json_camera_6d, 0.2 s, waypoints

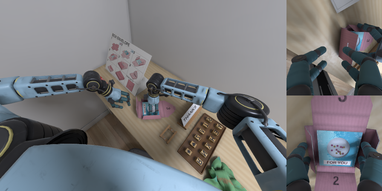R 55 65 628, -1 57 82, 11 82 -56, 112, tips 18 -66 131, 19 66 131, -19 66 131, -19 -66 131. L -108 43 563, 45 46 76, 88 -34 -32, 34, tips 19 26 131, 19 -25 131, -19 -25 131, -19 26 131. Base. Camera 586, 0 -57 -82
{"right": {"position": [0.055, 0.065, 0.628], "rotation": [0.994, -0.085, 0.067, 0.108, 0.820, -0.562], "gripper": 0.112, "thumb": [0.018, -0.066, 0.131], "index": [0.019, 0.066, 0.131], "middle": [-0.019, 0.066, 0.131], "ring": [-0.019, -0.066, 0.131]}, "left": {"position": [-0.108, 0.043, 0.563], "rotation": [-0.108, -0.819, 0.564, 0.885, -0.338, -0.321], "gripper": 0.034, "thumb": [0.019, 0.026, 0.131], "index": [0.019, -0.025, 0.131], "middle": [-0.019, -0.025, 0.131], "ring": [-0.019, 0.026, 0.131]}, "base": [0.000, 0.000, 0.000]}

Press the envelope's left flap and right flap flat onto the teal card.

{"right": {"position": [0.055, 0.067, 0.630], "rotation": [0.994, -0.086, 0.068, 0.109, 0.821, -0.561], "gripper": 0.112, "thumb": [0.019, -0.066, 0.131], "index": [0.019, 0.066, 0.131], "middle": [-0.019, 0.066, 0.131], "ring": [-0.019, -0.066, 0.131]}, "left": {"position": [-0.108, 0.043, 0.563], "rotation": [-0.108, -0.819, 0.564, 0.885, -0.338, -0.321], "gripper": 0.035, "thumb": [0.019, 0.026, 0.131], "index": [0.019, -0.025, 0.131], "middle": [-0.019, -0.026, 0.131], "ring": [-0.019, 0.026, 0.131]}, "base": [0.000, 0.000, 0.000]}
